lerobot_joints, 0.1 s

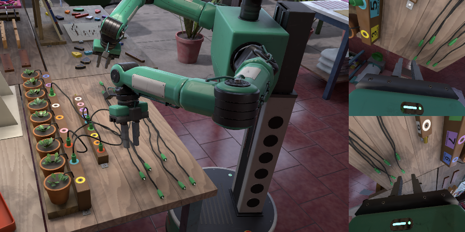R joints 104 26 -105 100 -99 93 -25, 617 -137 154, 25 -33 -91, 97 17 20, 26. L joints 119 65 -122 118 -92 99 -6, 478 419 153, -9 36 -93, -83 -55 -13, 23. Torso joints 592. Camera 465 1272 803, -11 -84 -54, -99 8 8
{"right_j1.pos": 103.7, "right_j2.pos": 26.0, "right_j3.pos": -105.3, "right_j4.pos": 100.4, "right_j5.pos": -99.3, "right_j6.pos": 93.1, "right_j7.pos": -24.6, "right_grip.pos": 23, "left_j1.pos": 118.9, "left_j2.pos": 64.9, "left_j3.pos": -121.9, "left_j4.pos": 117.8, "left_j5.pos": -91.9, "left_j6.pos": 98.9, "left_j7.pos": -6.1, "left_grip.pos": 21, "t1.pos": 592.1}

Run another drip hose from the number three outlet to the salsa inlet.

{"right_j1.pos": 103.7, "right_j2.pos": 26.1, "right_j3.pos": -110.0, "right_j4.pos": 100.6, "right_j5.pos": -103.2, "right_j6.pos": 94.7, "right_j7.pos": -30.2, "right_grip.pos": 23, "left_j1.pos": 116.1, "left_j2.pos": 60.8, "left_j3.pos": -124.3, "left_j4.pos": 118.1, "left_j5.pos": -92.5, "left_j6.pos": 101.7, "left_j7.pos": -5.4, "left_grip.pos": 21, "t1.pos": 592.2}
